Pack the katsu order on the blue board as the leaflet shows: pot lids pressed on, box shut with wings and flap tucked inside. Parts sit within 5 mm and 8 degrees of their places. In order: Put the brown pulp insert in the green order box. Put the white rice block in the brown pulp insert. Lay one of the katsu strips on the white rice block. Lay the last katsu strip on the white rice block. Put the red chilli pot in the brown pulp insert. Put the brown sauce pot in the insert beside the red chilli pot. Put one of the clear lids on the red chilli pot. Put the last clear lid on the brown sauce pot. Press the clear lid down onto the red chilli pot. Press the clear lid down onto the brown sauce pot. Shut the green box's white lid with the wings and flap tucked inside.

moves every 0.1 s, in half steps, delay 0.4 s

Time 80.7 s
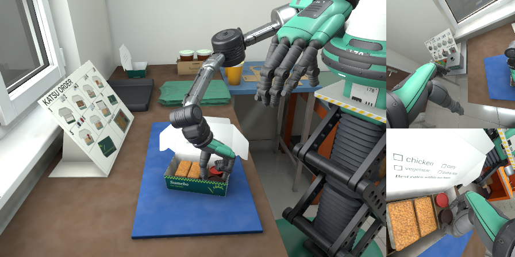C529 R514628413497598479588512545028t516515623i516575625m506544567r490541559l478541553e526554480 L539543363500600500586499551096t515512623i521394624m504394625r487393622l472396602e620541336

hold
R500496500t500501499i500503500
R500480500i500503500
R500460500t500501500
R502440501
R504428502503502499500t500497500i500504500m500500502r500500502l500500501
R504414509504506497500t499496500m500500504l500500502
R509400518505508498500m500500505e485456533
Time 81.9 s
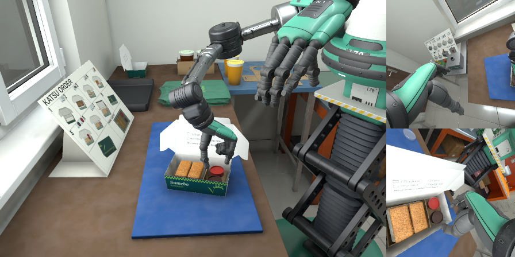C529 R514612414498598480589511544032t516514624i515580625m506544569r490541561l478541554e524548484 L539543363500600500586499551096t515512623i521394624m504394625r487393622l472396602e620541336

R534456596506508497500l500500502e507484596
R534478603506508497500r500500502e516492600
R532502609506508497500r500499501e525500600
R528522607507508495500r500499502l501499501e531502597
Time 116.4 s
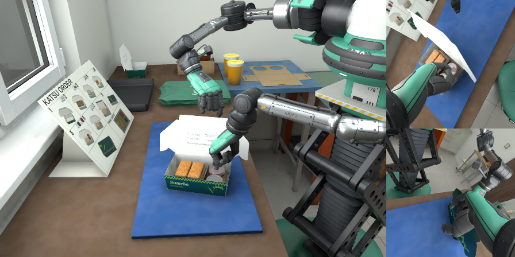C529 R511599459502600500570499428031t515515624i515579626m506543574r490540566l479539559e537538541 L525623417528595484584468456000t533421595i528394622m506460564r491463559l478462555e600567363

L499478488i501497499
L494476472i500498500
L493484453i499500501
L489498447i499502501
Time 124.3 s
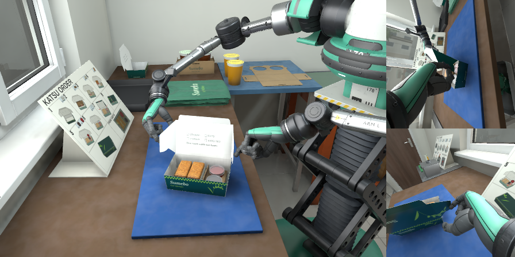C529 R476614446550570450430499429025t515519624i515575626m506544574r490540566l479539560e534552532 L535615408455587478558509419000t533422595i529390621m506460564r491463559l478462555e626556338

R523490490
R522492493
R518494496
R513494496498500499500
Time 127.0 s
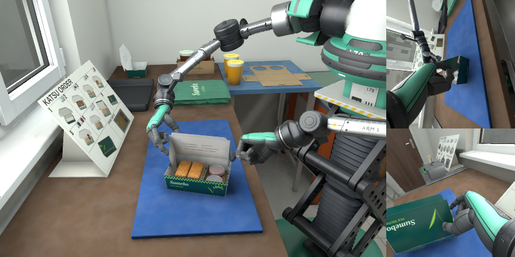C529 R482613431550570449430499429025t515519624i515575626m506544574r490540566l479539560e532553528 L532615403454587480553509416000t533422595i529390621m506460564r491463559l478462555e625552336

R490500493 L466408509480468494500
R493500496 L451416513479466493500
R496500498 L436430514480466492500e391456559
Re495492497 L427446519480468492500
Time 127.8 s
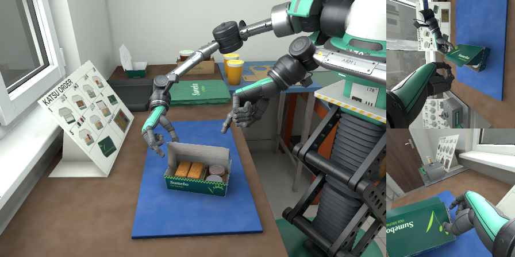C529 R479613428550570449430499429025t515519624i515575626m506544574r490540566l479539560e530554524 L527585401475580445581486443000t533422595i529390621m506460564r491463559l478462555e609541342

L462550508490484497500
L478536504494490499500
L488518501
L497506501500500500500
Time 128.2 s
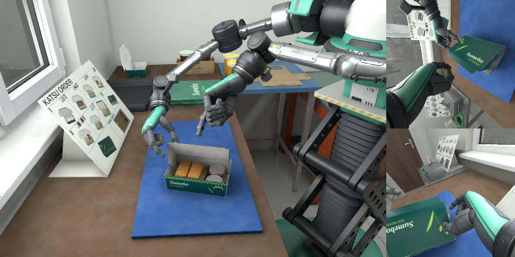C529 R479613428550570449430499429025t515519624i515575626m506544574r490540566l479539560e530553524 L513588405492574433589475462000t533422595i529390621m506460564r491463559l478462555e592538359

hold
hold
hold
hold
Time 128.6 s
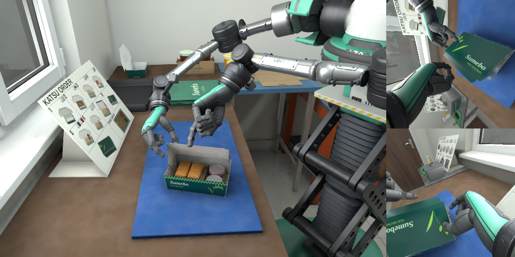C529 R479613428550570449430499429025t515519624i515575626m506544574r490540566l479539560e530553524 L509594406498571430591473469000t533422595i529390621m506460564r491463559l478462555e587541368

hold
R500498500 L499510497505500498500
L500518496508500497500
L499514497
L499506502503500499500
R501498503 L501502503
R503498504 L501502503503500499500
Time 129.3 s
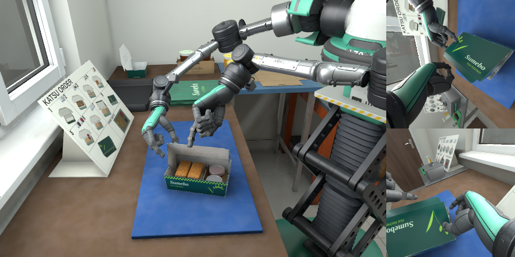C529 R479613428550570449430499429025t515519624i515575626m506544574r490540566l479539560e530553524 L509594406498572431591473468000t533422595i529390621m506460564r491463559l478462555e587542367

R504498505 L502502501504500500500
R506500505 L500504500507500499500
L500510496517500498500
L499518493525500495500
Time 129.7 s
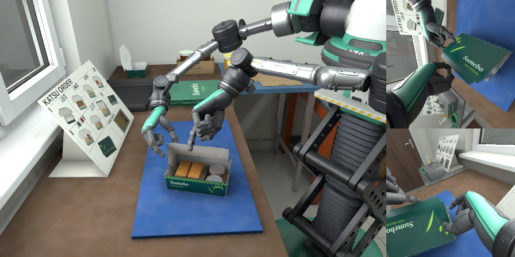C529 R479613428550570449430499429025t515519624i515575626m506544574r490540566l479539560e530553524 L509597406499574433590472468000t533422595i529390621m506460564r491463559l478462555e588543367

L499522493529500492500
R497498496 L498522495529500492500i502500500
R496498495 L499522493528500494500
R495500493 L500520491528500494500e517514480
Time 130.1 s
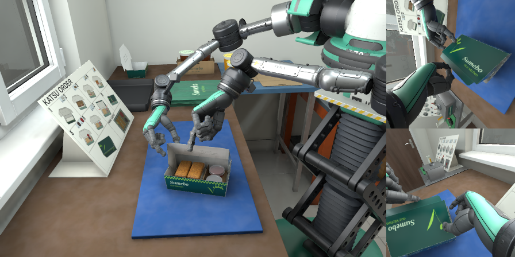C529 R480613429550570449430499429025t515519624i515575626m506544574r490540566l479539560e530553525 L509598406499579438590474466000t533422595i528391622m506460564r491463559l478462555e589544365

R495502493 L498520490528500494500i501499500
R496500491 L499522488528500494500
R495500488 L497524487529500492500
R496502487 L496524482530500493500i501499499
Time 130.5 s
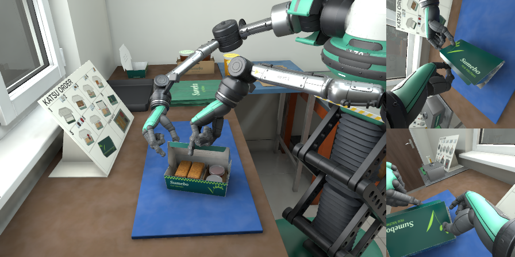C529 R480612429550570449430499429025t515519624i515575626m506544574r490540566l479539560e530553524 L509603405504590456589477461000t533422595i529390622m506460564r491463559l478462555e593549361

R496504487 L497528480532500494500
R497506485 L497530480532500494500
R498508486t500502500 L497530480532500494500i500500499
R497510487 L497532485530500493500i500501500
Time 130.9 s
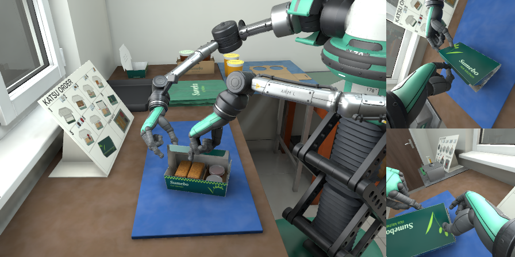C529 R478613427550570449430499429026t515518624i515575626m506544574r490540566l479539560e529554522 L509608404508596475588481457000t533422595i529390622m506460564r491463559l478462555e596553358

R497512487 L498534486530500493500
R497514487t500502500 L498532490530500493500i500501501
R498512490 L498530490528500494500
R499510493 L499526493523500494500
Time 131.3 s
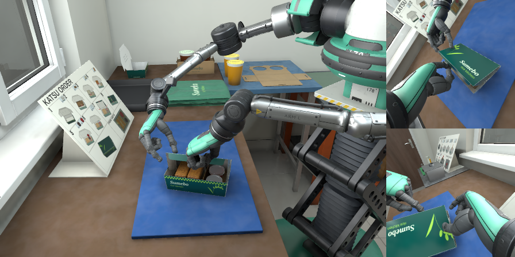C529 R478614424550570449430499429026t515518625i515575626m506544574r490540566l479539560e529555519 L508614401513599498587487453000t533422595i529389621m506460564r491463559l478462555e600558357

L500516496513500496500
Li500499500
Rt500499500
hold
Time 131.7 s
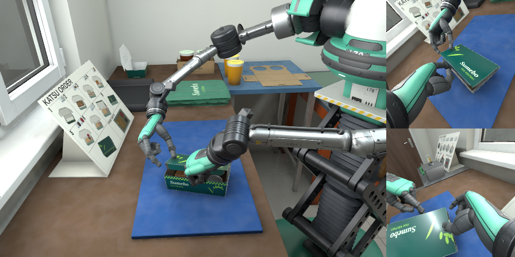C529 R477617421550570449430499429024t515520625i515575626m506544574r490540566l479539560e528557516 L507621399518597519587493451000t533422595i529391621m506460564r491463559l478462555e600564360

hold
Li500499499
hold
hold
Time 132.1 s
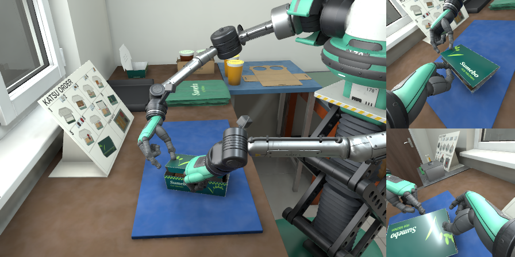C529 R477617421550570449430499429024t515520625i515575626m506544574r490540566l479539560e528557515 L507623399520595525587495451000t533422595i529390622m506460564r491463559l478462555e600565361

hold
R501502498 L501502503
R502504496502500501500 L500504504
R502506496 L501506503i500501500
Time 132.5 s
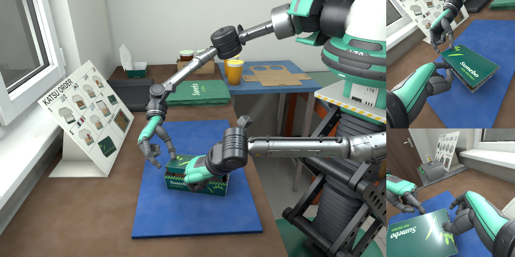C529 R477617421550570449430499429025t515519625i515575626m506544574r490540566l479539560e528557515 L507623399520595525587495451000t533422595i529390621m506460564r491463559l478462555e600565361

R499504497 L500504500
R499504497 L500504500i500501501
R501504498 L500504500i500501501
R501506498
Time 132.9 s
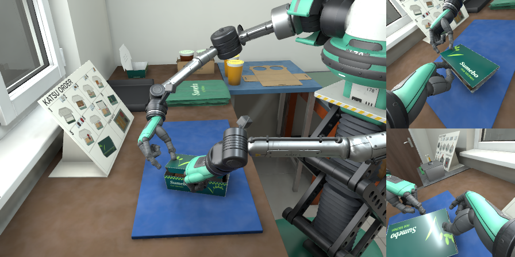C529 R477618421550570449430499429025t515519625i515575626m506544574r490540566l479539560e528557515 L507623399520595525587494451000t533422595i529390621m506460564r491463559l478462555e600565362

R499506497t499501500 Li501500500
R499506497 Li500500501
R499506497 Li500500501
R499506497t499501499 L500498500i500500499
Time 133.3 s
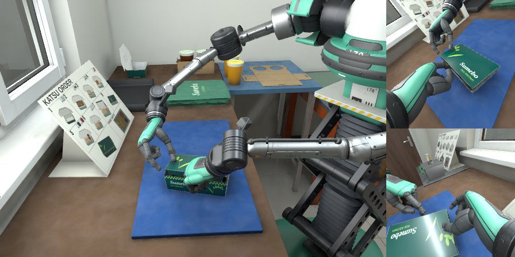C529 R477619420550570450430499429025t515519625i515575626m506544574r490540566l479539560e528558514 L507624399520595525587495451000t533422595i529390621m506460564r491463559l478462555e600566362

R499506497 L499496497i500503500
R499508497t498502499 L497492492i501502500
R499508497 L497490485i501499499
R501508498 L495488479i500498499
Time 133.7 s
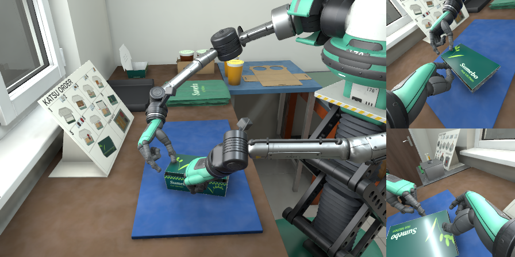C529 R477620420550570450430499429025t516518625i515575626m506544574r490540566l479539560e528558513 L507624399519595525587495451000t533422595i529390622m506460564r491463559l478462555e600566362

R501508498t499501500 L497488476
R501510498 L495488475i500499500
R501510498 L494490477
R503510499t497500501 L496494487
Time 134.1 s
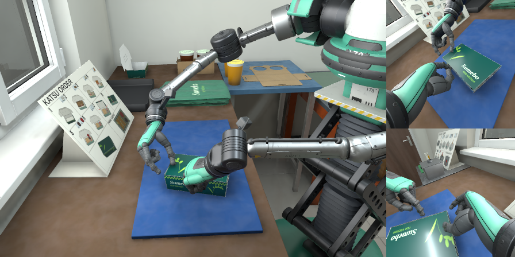C529 R477621419550570450430499429024t515519624i515575626m506544574r490540566l479539560e528559512 L507623397520595525587495451000t533422595i529392622m506460564r491463559l478462555e600565362

Rt496500501
Rt495500501
Rt494499500
hold
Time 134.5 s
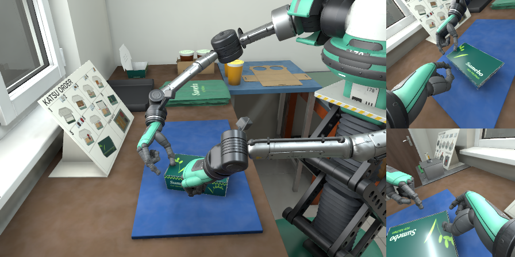C529 R476622419550570450429499429024t517520624i515575626m506544574r490540566l479539560e528560511 L506621392520595525587495451000t533422595i529390621m506460564r491463559l478462555e599563361

Rt493499500
Rt493499500
Rt492499500
R503500499t492493500i500504500 L499488497
R502480501t492486499i500510500 L500468496
R493458510t493484499i500509500 L506450488e508478475
R482438522t499490499 L515440476e516474465
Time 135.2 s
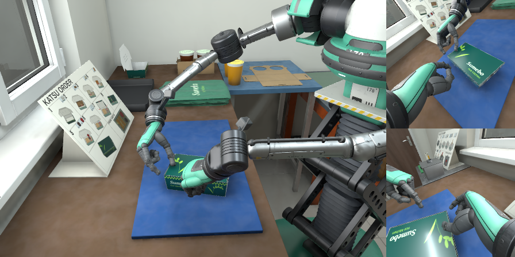C529 R476621419550570450429500429024t517520625i515575626m506544574r490540566l479539560e528560511 L506620392520595524587495451000t533422595i529390621m506460564r491463559l478462555e599563361

R471436535t504499500 L524438463
R462446543t505503501 L532446451
R460458542 L529456452
R470470532t502502500 L522472462
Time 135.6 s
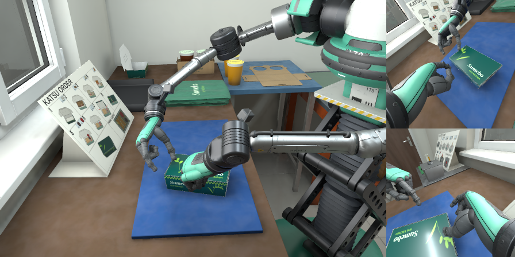C529 R475616420550570450430500429041t509507624i515584626m506544575r490540566l479539560e528558514 L507613390520595524587494451000t533422595i529390621m506460564r491463559l478462555e600561358

R484484519 L513484480
R494494508 L506494492
hold
hold
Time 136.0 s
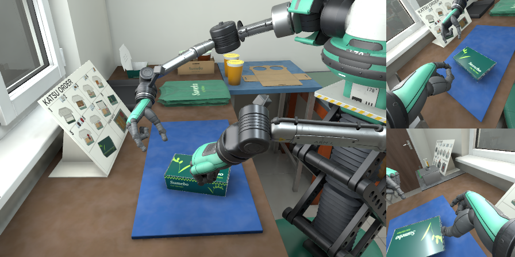C529 R468605429550571450430499429040t514509625i515584626m506544575r490540566l479539560e527553517 L512603381520595524587495451000t533422595i529390621m506460564r491463559l478462555e606557350

hold
hold
hold
hold
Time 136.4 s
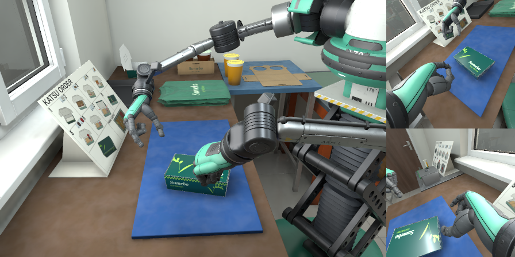C529 R467604430550570450430499429039t515509624i515584626m506544575r490540566l479539560e527552517 L513602379520595524587494451000t533422595i529390621m506460564r491463559l478462555e607557349

hold
hold
hold
hold
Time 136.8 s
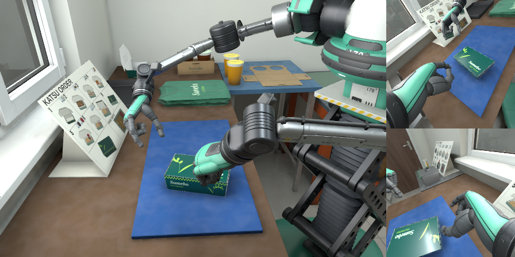C529 R467604430550570450430499429039t515509624i515584626m506544575r490540566l479539560e527552517 L513602379520595524587494451000t533422595i529390621m506460564r491463559l478462555e607557349

hold
hold
hold
hold
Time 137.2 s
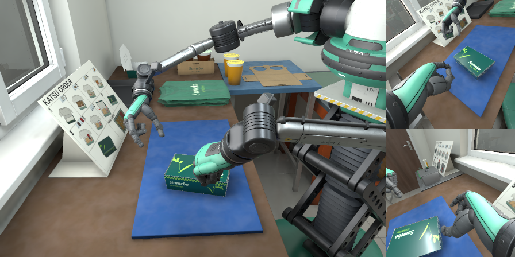C529 R467604430550570450430499429039t515509624i515584626m506544575r490540566l479539560e527552517 L513602379520595524587494451000t533422595i529390621m506460564r491463559l478462555e607557349

done
